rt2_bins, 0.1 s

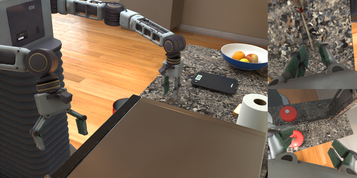R 681 -478 194, 40 -23 -89, -51 -86 -1, 112. L 777 180 54, 3 1 -100, -100 7 -3, 38. Camera 1134 -982 753, -37 78 -50, 89 45 4

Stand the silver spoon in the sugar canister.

0 129 128 128 128 128 128 0 128 128 121 128 128 127 183
